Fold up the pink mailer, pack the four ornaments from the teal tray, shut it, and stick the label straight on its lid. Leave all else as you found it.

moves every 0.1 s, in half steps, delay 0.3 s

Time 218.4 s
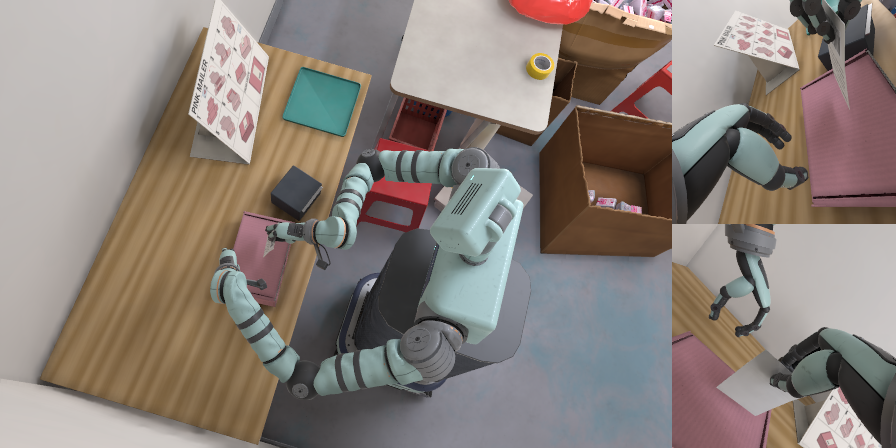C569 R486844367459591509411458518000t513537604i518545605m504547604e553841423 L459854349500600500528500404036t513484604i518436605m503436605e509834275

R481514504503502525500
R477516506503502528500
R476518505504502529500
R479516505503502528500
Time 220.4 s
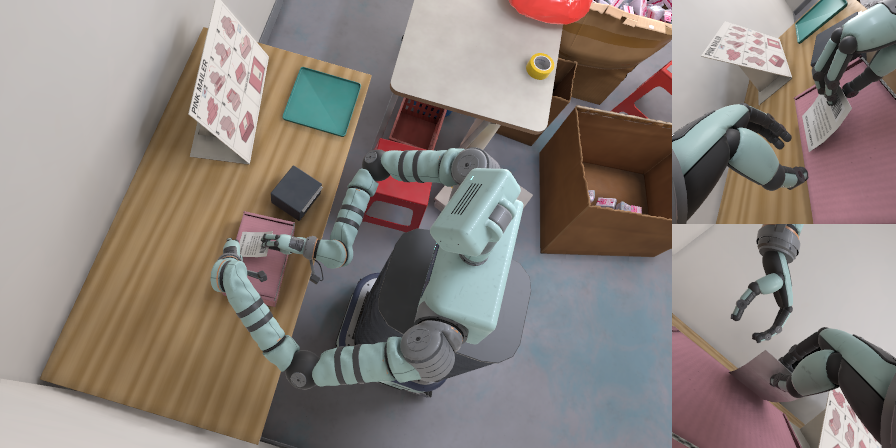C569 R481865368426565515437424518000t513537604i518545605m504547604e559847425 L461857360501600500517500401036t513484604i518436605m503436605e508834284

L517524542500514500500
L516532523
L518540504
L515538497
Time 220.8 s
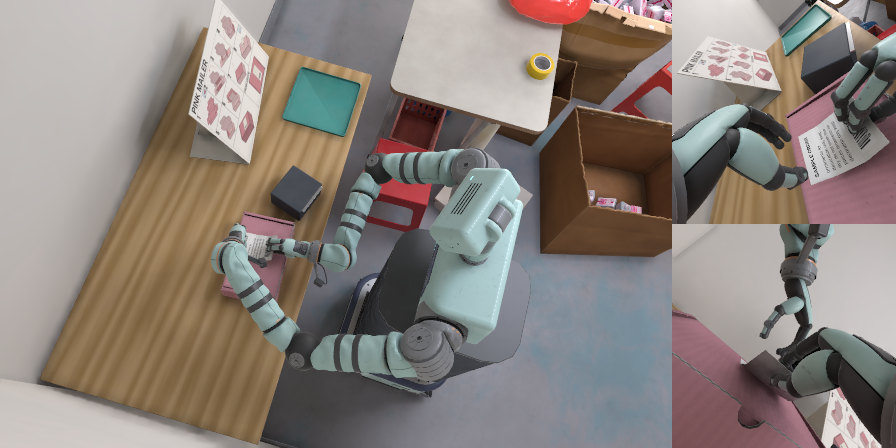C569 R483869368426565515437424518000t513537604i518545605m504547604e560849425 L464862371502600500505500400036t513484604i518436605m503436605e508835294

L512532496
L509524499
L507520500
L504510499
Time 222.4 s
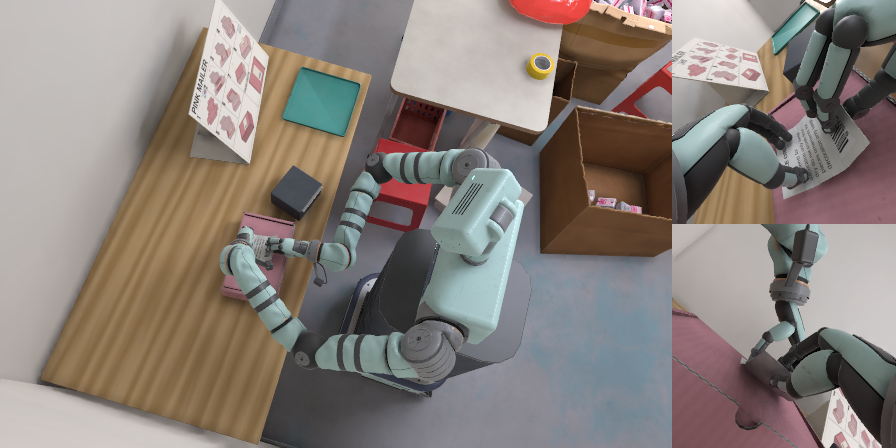C569 R482869368431571514432429520000t513536604i518546605m504548604e560848425 L467873371502600501504501400036t512485605i518436606m503437605e512840294

R490494503492500464500t500489500m500505501 Lm500496502
R490494503492500464500t500488500i500505500m500503501 Li500500501
R490494503493500466500t500490500
R492496503495500469500t500493500 Lt501500499
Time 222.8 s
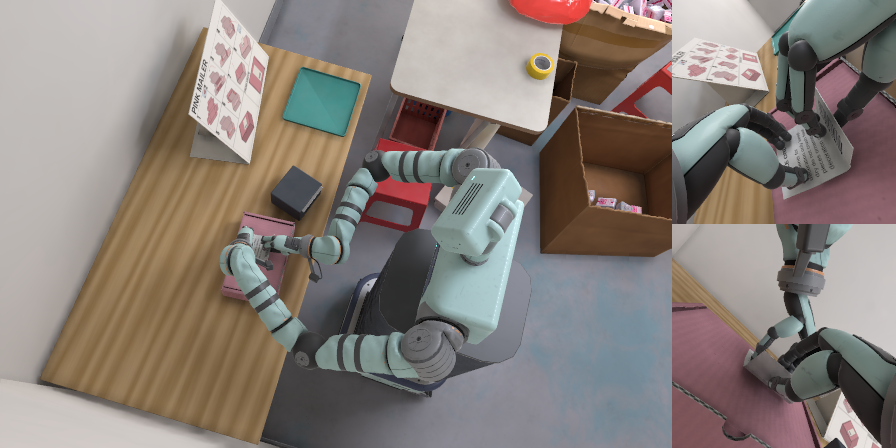C569 R481869368454589509415454524012t513528604i518552605m504554604e557845425 L467873371501600501504501400036t512485605i518436605m503438605e512841294

R497498502495498472500e485482493 Lm501495502
R500498500494498477500t500498501
R503498500496500483500t500500501
R504498499497500490500t500502501
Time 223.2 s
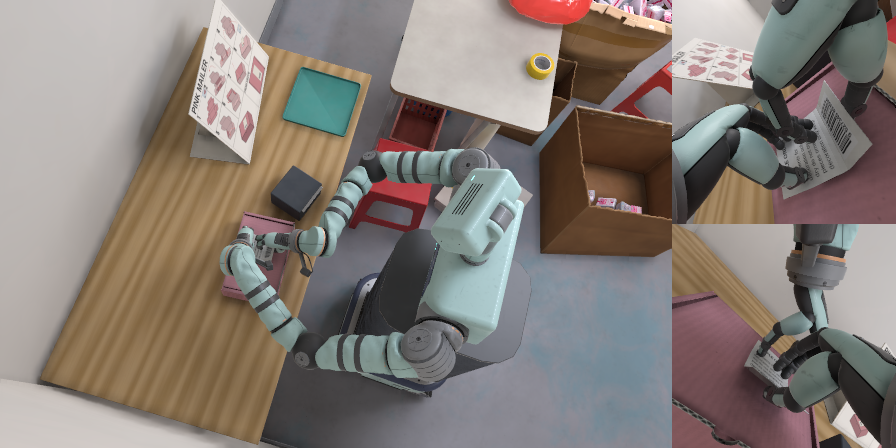C569 R480869368474596505407473524021t513520604i518554605m504554605e554842423 L467873371501600501504501400036t513485604i518436606m503437605e512841293

R506498501499500496500 Lt500500501m500495502
R507498500t500503500 Li499500499m500494502
R509498499501502502500t500503500
R512498499501500504500t500503500
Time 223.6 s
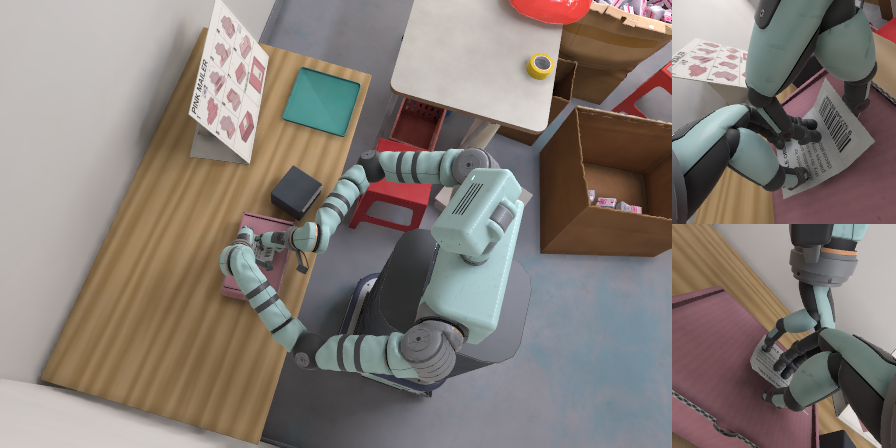C569 R481869368482598503405482525020t513521605i518554605m504554605e553841422 L467873371501600501504501400036t513485604i518436606m504437605e512841293

R519496496501500509500t500502500 Lt499500500
R528494495504500512500 Lm500494502
R540496494504500519500
R546498492506500525500e525524514 Lm500494502
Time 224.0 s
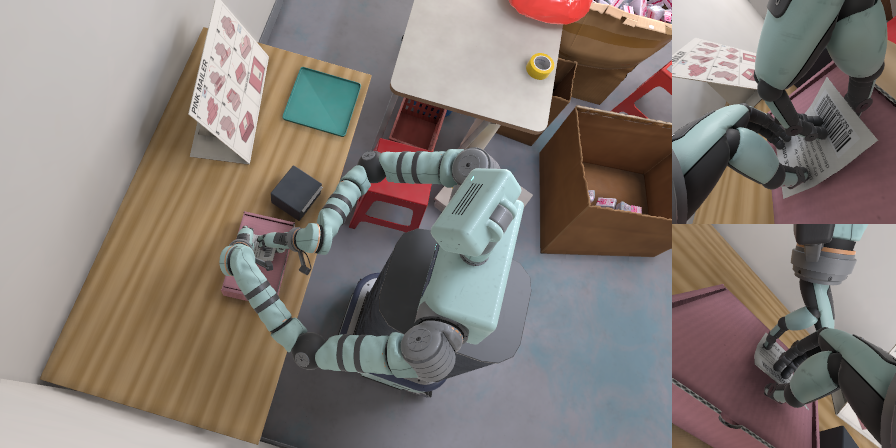C569 R483869367479598504406478525016t513526605i518554605m504554605e555843423 L467873371502600501504501400036t513485605i517436605m504437605e512841293

R547500494504498529500e527520520 Lm500494502
R545504495500494532500e529518526
R545508495499492533500e530516528
R547508496499492533500 Lt499501499
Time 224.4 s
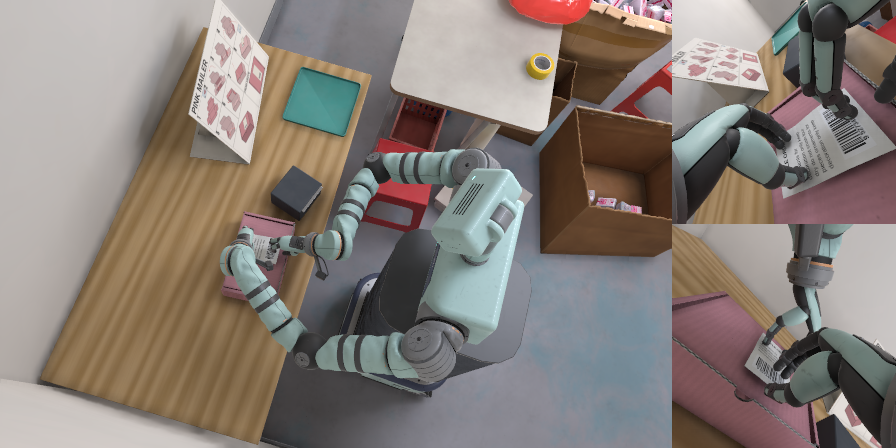C569 R492869366461592507411461523016t513525605i518554605m504554605e560848426 L467873371501600501504501400036t513485605i517436605m503437605e512841293

R544508496499492533500
R541508495499492530500
R526504499501496519500 Lm500493502
Lt500500501m500493503
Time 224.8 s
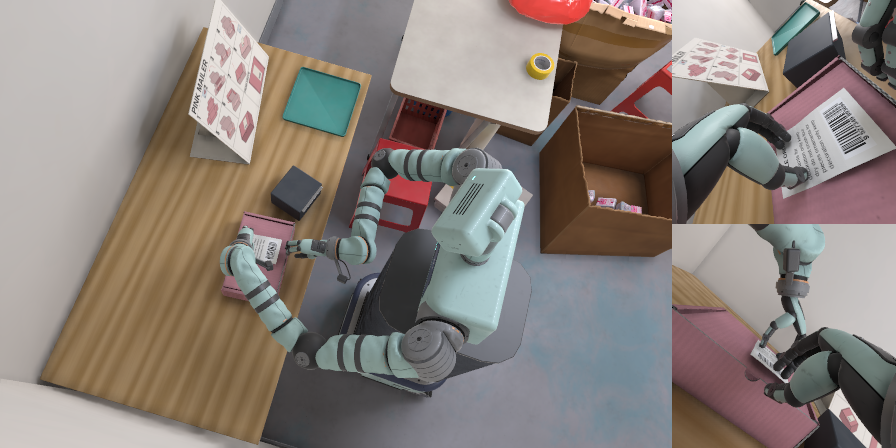C569 R501870365439579503422440518016t513525605i518554605m504554605e567852431 L467873371501600501504501400036t512485604i517436605m503437605e512841293

R500498500
hold
hold
Lt501500500m500492503
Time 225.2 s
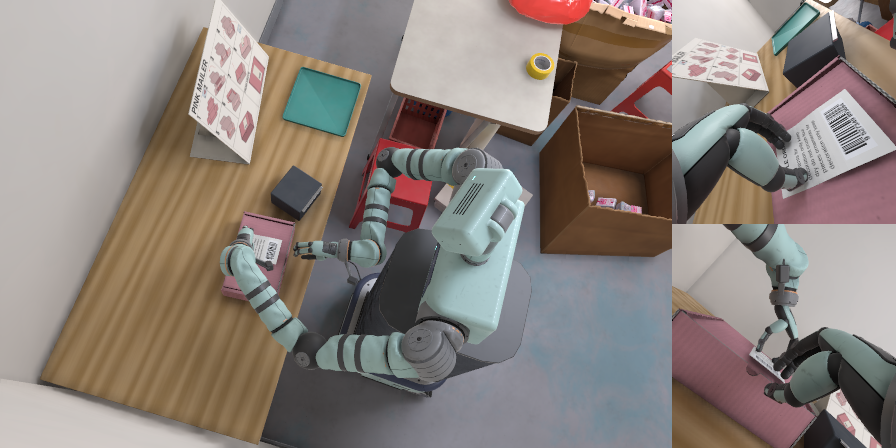C569 R504871364433574502427433517016t513525605i518554605m504554605e569853432 L467873371501600501504501400036t512485604i517436605m503437605e512841293

R500498500
hold
R498498501
hold
R500498500
hold
R498508501 Lm501492503
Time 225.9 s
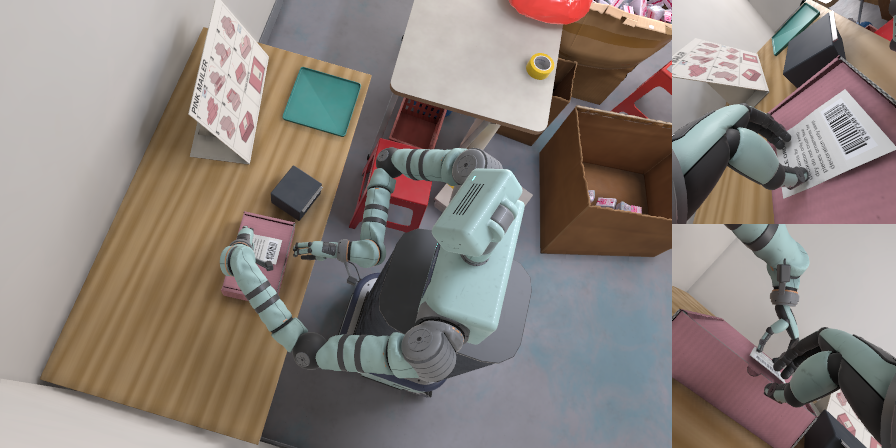C569 R504871364433574502427433517016t513525605i518554605m504554605e569853432 L467873371501600501504501400036t513485605i517436605m503437605e512841293

R492522503e494496502
R489532505e493496500
R489536505e497498500
R490532503 Lm500491503
R490520503
